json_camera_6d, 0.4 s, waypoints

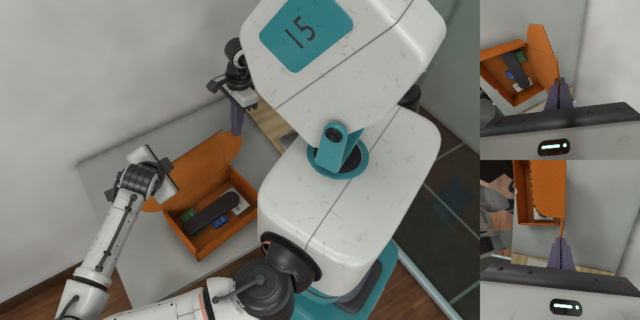R -11 -88 1147, -4 69 73, -52 -63 57, 2. L -193 18 1008, 2 -10 99, -56 -82 -7, 2. Base. Camera 1847, -4 -56 -82
{"right": {"position": [-0.011, -0.088, 1.147], "rotation": [-0.853, 0.357, -0.381, -0.521, -0.633, 0.572], "gripper": 0.002}, "left": {"position": [-0.193, 0.018, 1.008], "rotation": [-0.825, 0.561, 0.069, -0.565, -0.822, -0.074], "gripper": 0.002}, "base": [0.000, 0.000, 0.000]}

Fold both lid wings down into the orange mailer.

{"right": {"position": [-0.011, -0.087, 1.147], "rotation": [-0.852, 0.361, -0.379, -0.522, -0.633, 0.571], "gripper": 0.000}, "left": {"position": [-0.185, 0.032, 1.016], "rotation": [-0.908, 0.418, 0.022, -0.382, -0.806, -0.452], "gripper": 0.000}, "base": [0.000, 0.000, 0.000]}
